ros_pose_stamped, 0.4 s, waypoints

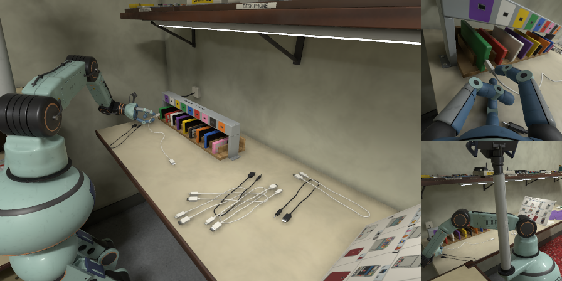R 497 374 47, 78 -60 -20, -63 -74 -22, 28, tips 0 29 102, 13 7 146, -17 13 148. Base. Camera 2 -806 536, 54 70 -46, 80 -60 1
pose: {position: {x: 0.4969, y: 0.3740, z: 0.0468}, orientation: {x: 0.701, y: -0.333, z: 0.617, w: 0.133}}
gripper: {position: 0.0276}
thumb: {thumb_x: 0.0000, thumb_y: 0.0287, thumb_z: 0.1021}
index: {index_x: 0.0131, index_y: 0.0074, index_z: 0.1463}
middle: {middle_x: -0.0173, middle_y: 0.0128, middle_z: 0.1481}
base: {forward: 0.0000, left: 0.0000, turn_left: 0.000}

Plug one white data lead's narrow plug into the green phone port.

pose: {position: {x: 0.4959, y: 0.3732, z: 0.0429}, orientation: {x: 0.700, y: -0.329, z: 0.620, w: 0.134}}
gripper: {position: 0.0125}
index: {index_x: -0.0024, index_y: -0.0007, index_z: 0.1383}
middle: {middle_x: 0.0104, middle_y: -0.0085, middle_z: 0.1285}
base: {forward: 0.0001, left: 0.0000, turn_left: 0.000}
